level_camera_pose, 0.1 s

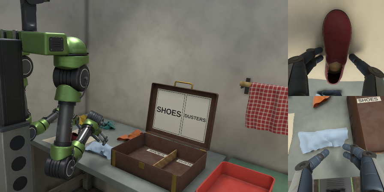R -228 626 1412, 33 83 44, 81 -1 -58, 34, tips 0 -26 145, 12 25 146, -12 25 146. L -473 725 1698, 0 100 0, 63 0 78, 66, tips 0 42 145, 12 -41 146, -12 -40 147. Base. Camera 1532, 1 23 97, 100 -5 0
R443656603533583544581499442034t500500500i500500500m500500500 L382681674500600500563500578066t500500500i500500500m500500500 B500500500

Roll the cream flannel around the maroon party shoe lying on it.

Rt500499500 L382681675500600500563500578075t500505500i500496500m500494500
